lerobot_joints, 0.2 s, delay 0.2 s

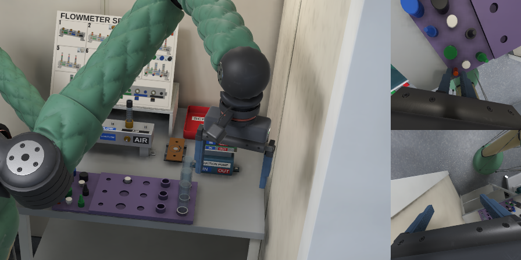R joints 121 14 52 129 49 91 26, 80 -650 564, 0 0 -100, 0 100 0, 110. L joints 98 14 -123 124 78 -60 79, 488 -75 40, 0 0 -100, -54 -84 0, 22. Torso joints 760. Base. Camera -871 -811 1272, 82 20 -54, 28 -96 7
{"right_j1.pos": 120.9, "right_j2.pos": 13.8, "right_j3.pos": 52.4, "right_j4.pos": 129.5, "right_j5.pos": 49.2, "right_j6.pos": 91.0, "right_j7.pos": 26.2, "right_grip.pos": 100, "left_j1.pos": 97.8, "left_j2.pos": 13.6, "left_j3.pos": -123.4, "left_j4.pos": 123.9, "left_j5.pos": 77.5, "left_j6.pos": -59.6, "left_j7.pos": 78.5, "left_grip.pos": 20, "t1.pos": 759.8, "forward.pos": 0.0, "left.pos": 0.0, "turn_left.pos": 0.0}

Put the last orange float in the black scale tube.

{"right_j1.pos": 120.9, "right_j2.pos": 13.8, "right_j3.pos": 52.4, "right_j4.pos": 129.5, "right_j5.pos": 49.1, "right_j6.pos": 90.9, "right_j7.pos": 26.2, "right_grip.pos": 100, "left_j1.pos": 96.9, "left_j2.pos": 13.5, "left_j3.pos": -123.8, "left_j4.pos": 123.4, "left_j5.pos": 76.5, "left_j6.pos": -59.4, "left_j7.pos": 78.8, "left_grip.pos": 20, "t1.pos": 760.0, "forward.pos": 0.1, "left.pos": 0.0, "turn_left.pos": 0.0}
